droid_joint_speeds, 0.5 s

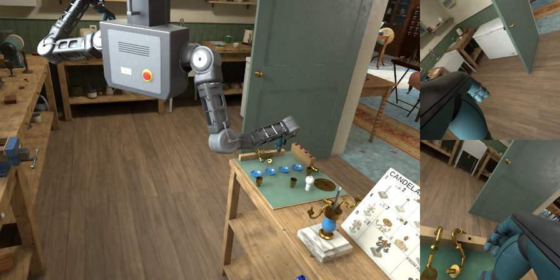R joints -17 20 38 97 60 -69 -55, 382 -522 106, 9 4 -99, 95 31 10, 32, tips 15 23 124, 23 70 126, 7 70 125, -10 40 66. L joints -35 69 84 123 90 -102 13, 325 501 572, 0 0 -100, -100 0 0, 96, tips 15 12 123, 21 -106 124, 4 -106 125, -13 -107 122. Torso joints 562. Base. Camera -1062 -793 861, 81 37 -46, 44 -89 6

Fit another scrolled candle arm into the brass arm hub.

[-0.27, -0.05, 0.06, 0.31, 0.06, -0.14, -0.02, 0.67, 0.000, 0.000, 0.000, 0.000, 0.000, 0.000, 0.000, 0.000, 0.000, 0.000, 0.000, 0.000, 0.00, 0.00, 0.00, 0.00, 0.00, 0.00, 0.00, 0.00, 0.000, 0.000, 0.000, 0.000, 0.000, 0.000, 0.000, 0.000, 0.000, 0.000, 0.000, 0.000, 0.000, 0.000, 0.000, 0.000]
